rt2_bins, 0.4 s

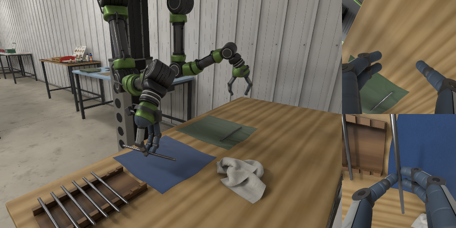R 524 -435 951, 1 -6 -100, -26 96 -6, 3, tips 0 -9 145, 12 10 147, -12 11 146. L 450 297 983, 0 0 -100, 82 57 0, 60, tips 0 39 146, 12 -38 147, -12 -38 147. Base. Camera 980 -808 1279, -65 68 -34, 73 69 -1

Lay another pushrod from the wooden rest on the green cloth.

0 142 196 135 132 130 176 255 128 128 128 128 128 128 128 128 128 128 128 128 128 128 128 134 128 128 128 128 128 128 128 128 128 128 128 128
